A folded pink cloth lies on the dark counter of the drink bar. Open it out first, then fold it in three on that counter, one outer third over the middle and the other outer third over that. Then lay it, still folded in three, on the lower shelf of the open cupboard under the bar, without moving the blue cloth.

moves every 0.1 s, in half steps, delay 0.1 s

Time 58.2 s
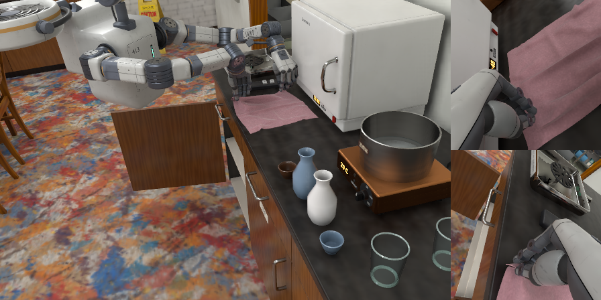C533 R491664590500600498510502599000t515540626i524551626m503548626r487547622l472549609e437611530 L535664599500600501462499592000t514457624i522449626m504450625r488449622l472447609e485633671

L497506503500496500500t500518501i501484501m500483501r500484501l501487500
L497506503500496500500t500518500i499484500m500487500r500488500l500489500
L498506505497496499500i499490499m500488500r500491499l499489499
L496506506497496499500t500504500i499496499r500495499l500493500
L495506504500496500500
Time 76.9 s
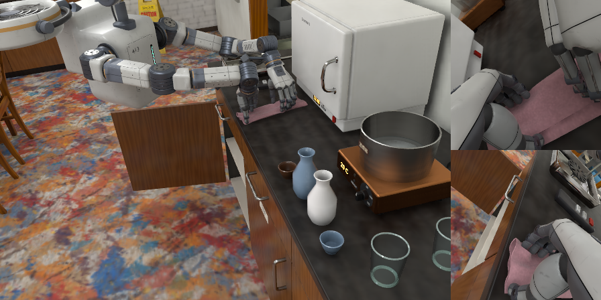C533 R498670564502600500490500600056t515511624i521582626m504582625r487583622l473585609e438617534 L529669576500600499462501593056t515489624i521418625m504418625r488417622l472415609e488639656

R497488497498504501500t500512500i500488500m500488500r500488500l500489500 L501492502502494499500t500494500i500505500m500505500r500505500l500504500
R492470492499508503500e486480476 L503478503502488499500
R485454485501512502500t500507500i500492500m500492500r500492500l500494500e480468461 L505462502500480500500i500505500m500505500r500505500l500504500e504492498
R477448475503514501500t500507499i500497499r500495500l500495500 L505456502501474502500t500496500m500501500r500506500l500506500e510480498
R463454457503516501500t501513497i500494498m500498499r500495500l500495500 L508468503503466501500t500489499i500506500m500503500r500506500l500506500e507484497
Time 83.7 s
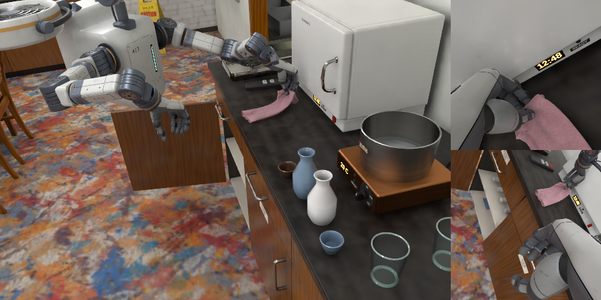C533 R444642494500600500554500584030t515524624i521569626m504569625r487569622l473572610e374605496 L537659579501600500405502468000t516452624i522436625m503441626r487444622l473442610e490635632

R500490500e500488500 L500490500e501488502
R500474500e500472500 L500474500e501472502
R500460500e500460500 L500458500e500460500
R500452500e500454500 L500452500e502454499
R500450500e502456499 L500452500e502454499
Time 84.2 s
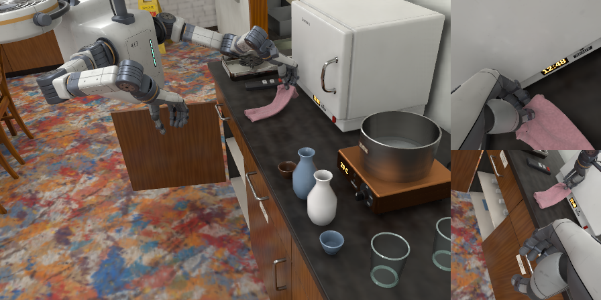C533 R444635494500600500554500584030t515524624i521569626m504569625r487569622l473572610e374600496 L537652579502600500405502468000t516452624i522436625m503441626r487444622l473442610e490630632

R500456500e500458500 L500458500e500458500
R500472500e498462501 L500470500e498464501
hold
L500498500
hold
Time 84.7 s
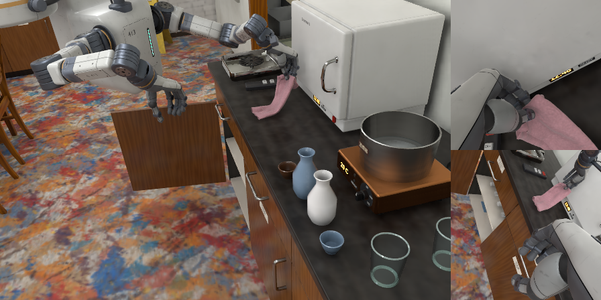C533 R444627494500600500554500584030t515524624i521569626m504569625r487569622l473572610e374590496 L537644579501600500405501468000t516452624i522436625m503441626r487444622l473442610e490620632

hold
L500500500
R500498500
L499500498500502500500
L492492492499508498500
L482486483500514496500
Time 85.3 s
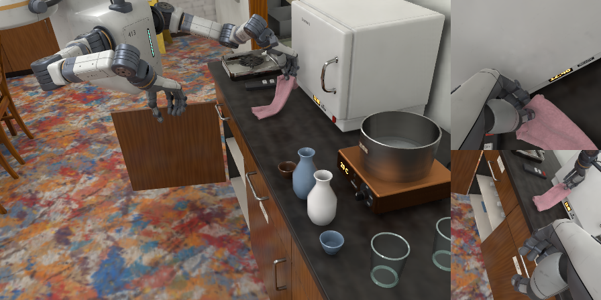C533 R444627494500600500554500584030t515524624i521569626m504569625r487569622l473572610e374590496 L537643578502600500405502470000t516452624i522436625m503441626r487444622l473442610e490620632

L471478473500522494500
L463470463501530491500
L457466459500536489500
L454464456500538489500
L454462456500540489500
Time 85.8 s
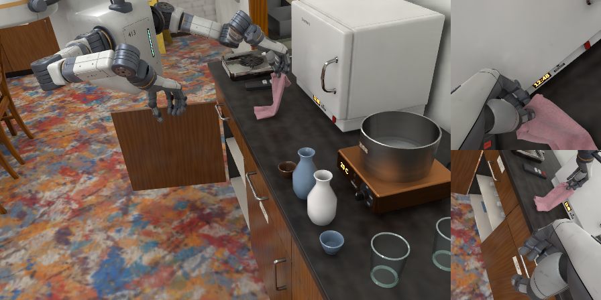C533 R444627494500600500554500584030t515524624i521569626m504569625r487569622l473572610e374590496 L528636570510600499401510496000t517452624i522436625m503441626r487444622l473442610e490620632

L453462454497540488500i499510497
L446464458497540488500e503490497
L439468462498540490500e503490497
L431470468496540491500e500494496
L421474472496540491500
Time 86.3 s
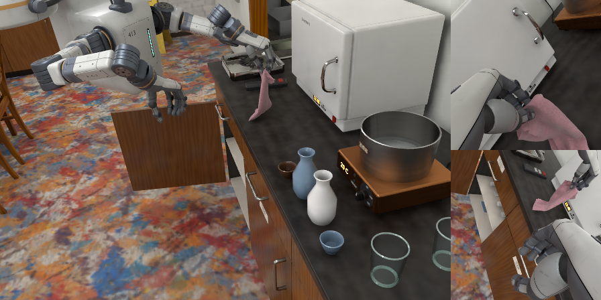C533 R444627494500600500554500584030t515524624i521569626m504569625r487569622l473572610e374590496 L513626558519598492408521533000t517451624i521436625m503441626r487444622l473442610e491618631

L417476476494540492500
L415480477494540492500
L416488481495540493500
L422504485495540493500
L434526488494540496500
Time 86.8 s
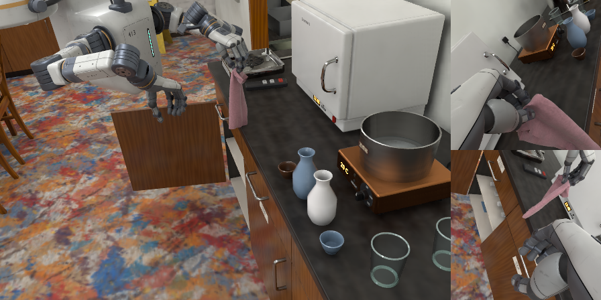C533 R444627494500600500554500584030t515524624i521569626m504569625r487569622l473572610e374590496 L489622552522595480429530563000t517451624i521435625m503441626r487444622l473442610e490619629

L445548492494540496500
L454568499494538496500e488540559
L459580506495536498500
L465588515495534498500
L470592521495528498500
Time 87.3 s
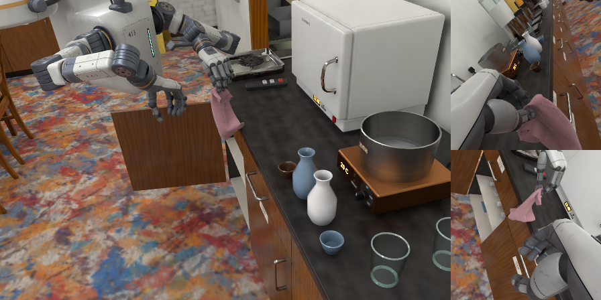C533 R444627494500600500554500584030t515524624i521569626m504569625r487569622l473572610e374590496 L475638551516593468457536583000t517451624i521435625m503442626r487444622l473442610e487629641

L475592530495522498500
L477594538495518498500
L478594541495514498500
L479594543495512498500
L480596545495512498500e460500566
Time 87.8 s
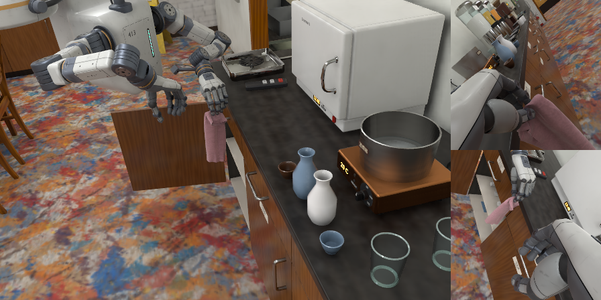C533 R444626494500600500554500584030t515524624i521569626m504569625r487569622l473572610e374590496 L468664560512591460474541587000t517451624i521435625m503442626r487444622l473442610e477637665

L481594543496512500500
L483594542496506500500
L486594540497498499500
L492590534500488500500
L499590529503478501500
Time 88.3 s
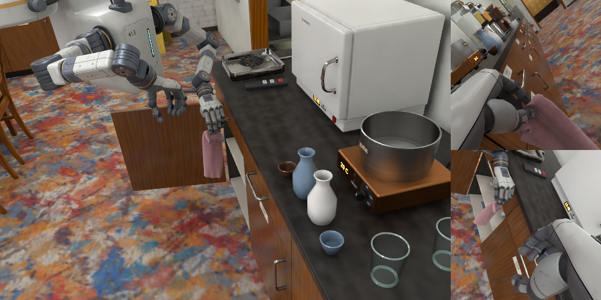C533 R444626494500600500554500584030t515524624i521569626m504569625r487569622l473572610e374590496 L464690571511589457477545587000t517451624i521435625m503442626r487444622l473442610e463640679

L504586526504470500500
L505578524506468500500
L505562517504472500500
L505542511504480500500e453522487
L502522506e482510492
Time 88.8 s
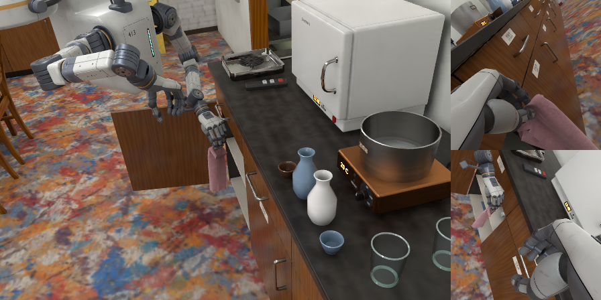C533 R444627494500600500554500584030t515524624i521569626m504569625r487569622l473572610e374590496 L465710577520591464455541579000t517451624i521435625m503442626r487444622l473442610e441652678

L501506502500496500500e495502498
hold
hold
hold
hold
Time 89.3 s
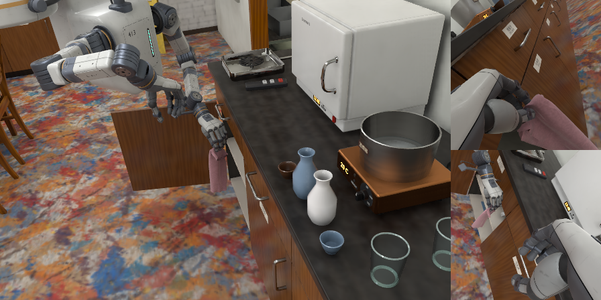C533 R444626494500600500554500584030t515524624i521569626m504569625r487569622l473572610e374590496 L465712577521591465453541578000t517451624i521435625m503442626r487444622l473442610e438653677

hold
hold
hold
hold
hold
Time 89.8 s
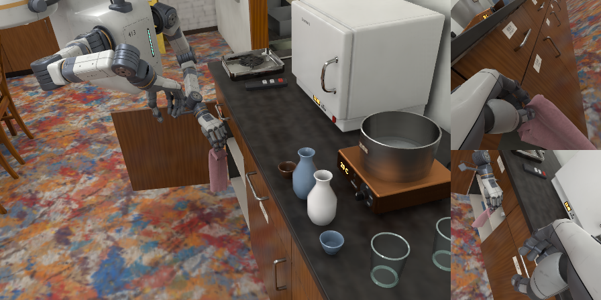C533 R444627494500600500554500584030t515524624i521569626m504569625r487569622l473572610e374590496 L465712577521591465453541578000t517451624i521435625m503442626r487444622l473442610e438653677

hold
hold
hold
hold
hold
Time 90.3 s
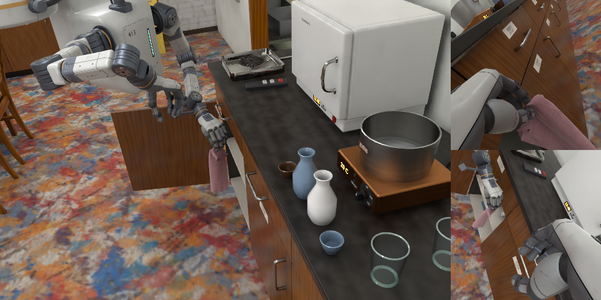C533 R444627494500600500554500584030t515524624i521569626m504569625r487569622l473572610e374590496 L465712577521591465453541578000t517451624i521435625m503442626r487444622l473442610e438653677

hold
hold
hold
hold
hold
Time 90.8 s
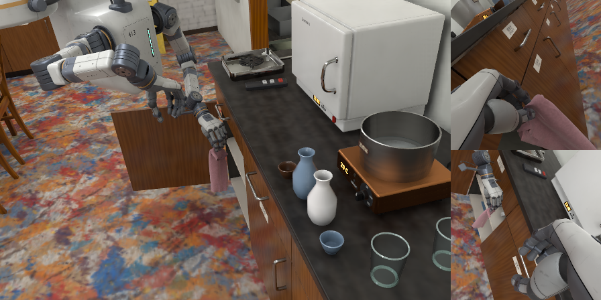C533 R444627494500600500554500584030t515524624i521569626m504569625r487569622l473572610e374590496 L465712577521591465453541578000t517451624i521435625m503442626r487444622l473442610e438653677

hold
hold
hold
hold
R500504500 L500504500
